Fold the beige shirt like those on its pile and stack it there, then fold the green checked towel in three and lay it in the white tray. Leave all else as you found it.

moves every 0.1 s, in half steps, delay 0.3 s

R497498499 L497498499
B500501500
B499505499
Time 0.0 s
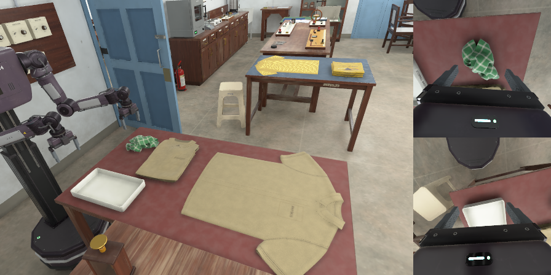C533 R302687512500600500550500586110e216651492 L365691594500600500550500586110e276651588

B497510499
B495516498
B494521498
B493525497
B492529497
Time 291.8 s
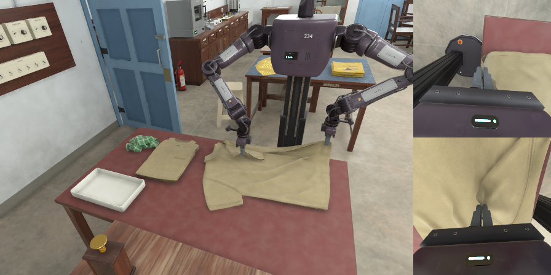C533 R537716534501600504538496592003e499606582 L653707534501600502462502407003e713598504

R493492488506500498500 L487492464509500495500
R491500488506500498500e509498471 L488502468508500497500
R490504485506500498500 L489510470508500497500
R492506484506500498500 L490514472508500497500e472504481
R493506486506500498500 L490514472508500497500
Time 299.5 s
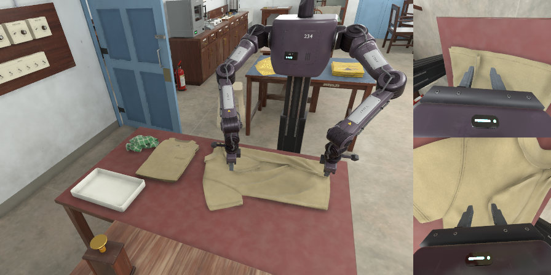C533 R517709501499598519504481598042e517601550 L634710483513593533465536414038e676600487

R475472460491466503500 L488472468491500503500
R475470460491466505504 L486470467491500503500
R474470458489466506500 L484470468491500503500
R474470458489466504503 L485470465491500503504
R475470460489468504500 L485472465491500503500
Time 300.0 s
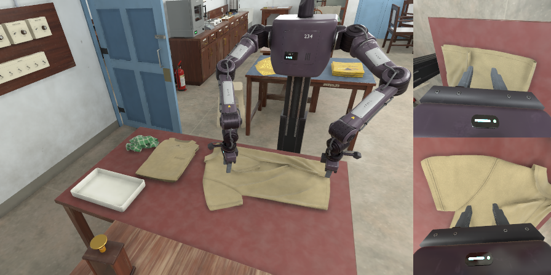C533 R510702489490599509474489596051e517595547 L630703473510596525464527411042e678596486

R477470460489468504503 L486472467489500504500
R477470460491466505500 L486470467489500506500
R477470460491468505503 L486470469491500505504
R480472463491470503500 L486472469491500503500
R479472465491470503503 L487474471491500503500
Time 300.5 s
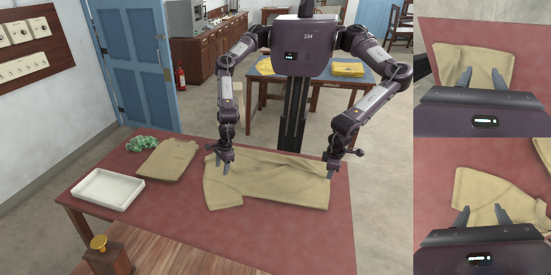C533 R503695476486599495445496584058e516589545 L626695463507599516463517409046e678591484

R481474466491470503500 L487474471492500503500
R481474466491472505503 L488476473492500503503
R483476470492474503500 L489478476492500503500
R486478473492476503500 L490478478492500503500
R487478475492478503500 L490478480492500503500
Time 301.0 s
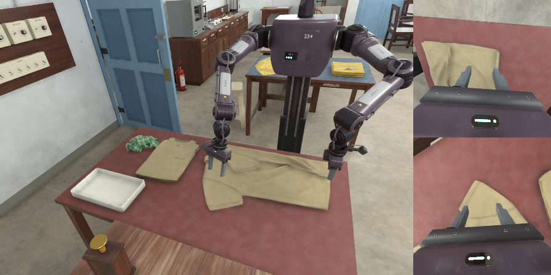C533 R497688465485597483423500564066e516586544 L622688454503600508462509408053e677588483

R487480477492480503503 L491482482494500502500
R489484483494484502500 L494484483494500502500
R491486486496486501500 L495486487496500501503
R497490492 L498490494498500501500
R501494502498498501500
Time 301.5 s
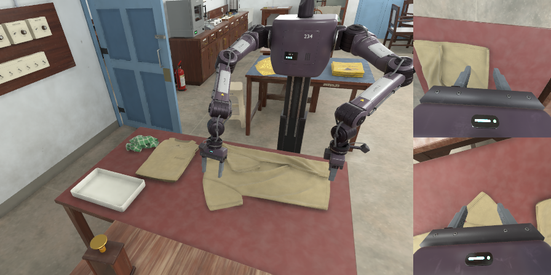C533 R493682456487596473411501546070e518584542 L619683447501600502462502407053e677586483

L501498502
hold
hold
hold
hold
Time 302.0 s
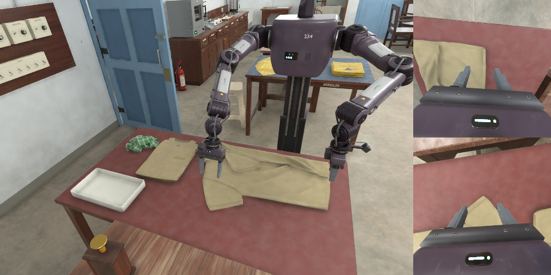C533 R492681454488595471409501541070e519584542 L618681445500600501462500407056e677585483

hold
R503498509
R504498511
R502496510
hold
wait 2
